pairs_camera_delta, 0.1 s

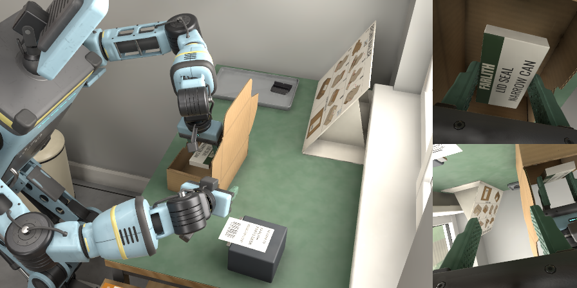R 10 103 1302, 34 -18 92, -93 -24 29, 59. L -28 21 1510, 13 60 79, -92 -22 32, 57. Base. Camera 1046, 2 -78 -62

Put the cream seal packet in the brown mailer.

R: position x=+0 y=+0 z=+0 | L: position x=-2 y=+44 z=+29 rotation rx=-0.2 ry=+0.1 rz=+0.0 grip=-2
